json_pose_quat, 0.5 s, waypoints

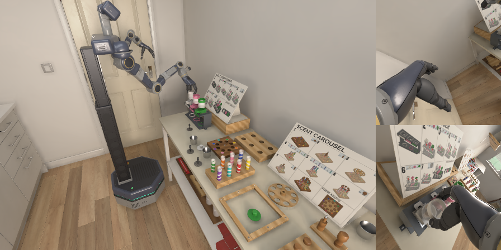R 586 -103 230, 1 0 -100, 43 -90 1, 55, tips 15 12 124, 24 82 125, 6 81 126, -10 43 56, -22 42 51. L 352 369 465, 0 0 -100, -100 0 0, 96, tips 15 12 123, 21 -106 124, 4 -106 125, -13 -107 122, -28 -104 102. Base. Camera -31 -1483 803, 33 79 -51, 91 -40 -4
{"right": {"position": [0.586, -0.103, 0.230], "rotation": [0.003, 0.975, 0.222, 0.004], "gripper": 0.055, "thumb": [0.015, 0.012, 0.124], "index": [0.024, 0.082, 0.125], "middle": [0.006, 0.081, 0.126], "ring": [-0.010, 0.043, 0.056], "little": [-0.022, 0.042, 0.051]}, "left": {"position": [0.352, 0.369, 0.465], "rotation": [0.001, 0.707, -0.707, 0.000], "gripper": 0.096, "thumb": [0.015, 0.012, 0.123], "index": [0.021, -0.106, 0.124], "middle": [0.004, -0.106, 0.125], "ring": [-0.013, -0.107, 0.122], "little": [-0.028, -0.104, 0.102]}, "base": [0.000, 0.000, 0.000]}

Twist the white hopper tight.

{"right": {"position": [0.585, -0.103, 0.230], "rotation": [0.002, 0.809, 0.587, 0.002], "gripper": 0.063, "thumb": [0.015, 0.008, 0.124], "index": [0.024, 0.085, 0.125], "middle": [0.006, 0.086, 0.126], "ring": [-0.010, 0.040, 0.064], "little": [-0.021, 0.039, 0.057]}, "left": {"position": [0.352, 0.368, 0.465]}}
